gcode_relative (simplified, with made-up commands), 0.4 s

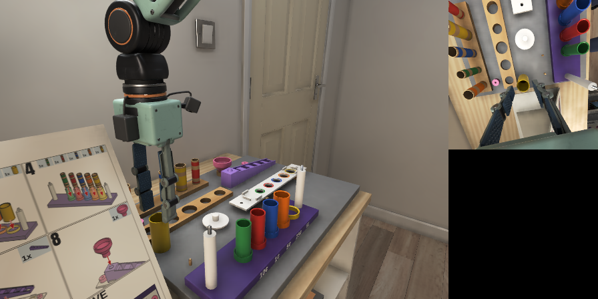R 546 203 114, 1 0 -100, -100 -10 -1, 48. Base. Camera 193 414 345, 64 -70 -32, -74 -67 -1

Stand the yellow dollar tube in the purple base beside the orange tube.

G91 G1 X0.4 Y0.9 Z-24.6
